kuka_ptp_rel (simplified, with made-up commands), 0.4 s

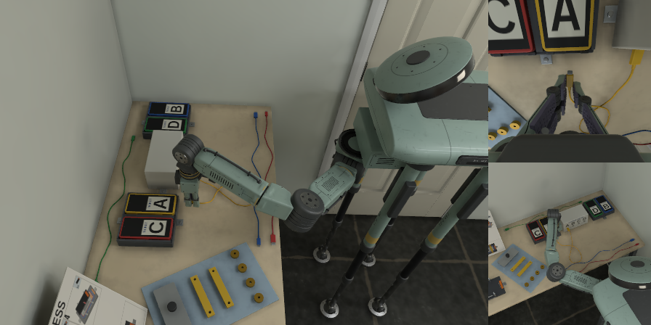R joints -58 107 80 83 -106 -102 -26, 760 134 917, 0 -1 -100, -4 -100 1, 11. Torso joints 552. Base. Camera 648 881 1983, -4 -65 -76, -100 0 5

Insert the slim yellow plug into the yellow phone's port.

PTP_REL {A1 0.26, A2 -1.40, A3 0.84, A4 -0.21, A5 1.27, A6 1.18, A7 -1.40}
GRIP(0.0)
